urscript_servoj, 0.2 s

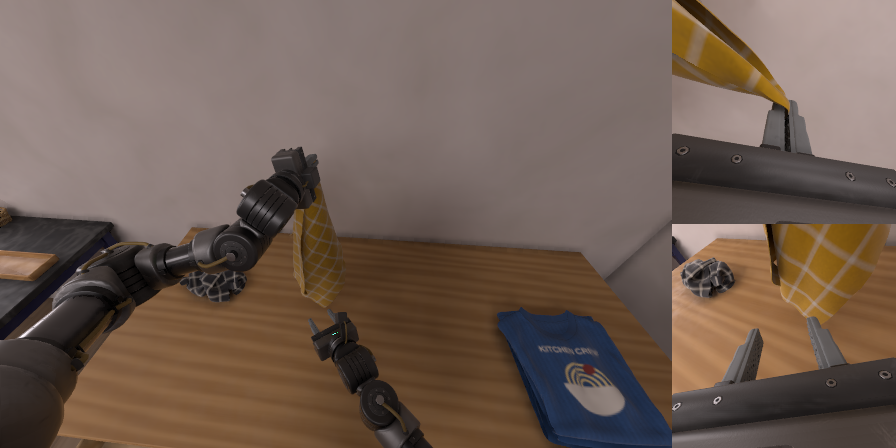R joints 6 -2 -47 85 11 -26 2, 509 98 946, 75 52 -41, 58 -81 3, 50. L joints 60 30 -68 121 36 -74 137, 652 127 1372, 98 -15 -9, 12 23 97, 2. Torso joints 945. Base. Head 7 41. Camera 132 9 1649, 75 9 -66, 12 -99 0
servoj([0.1114, -0.0322, -0.8266, 1.4867, 0.1898, -0.4559, 0.0334]) # right
rq_move(138) # right
servoj([1.0471, 0.5202, -1.1875, 2.1159, 0.6353, -1.2846, 2.3927]) # left
rq_move(250) # left
set_torso([0.945])
set_base([0.000, 0.000, 0.0000])
set_head([0.1216, 0.7214])

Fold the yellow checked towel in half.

servoj([0.1812, -0.0992, -0.8174, 1.3566, 0.1811, -0.4031, 0.0443]) # right
rq_move(154) # right
servoj([1.0477, 0.5207, -1.1888, 2.1157, 0.6379, -1.2830, 2.3921]) # left
rq_move(253) # left
set_base([0.000, 0.000, -0.0003])
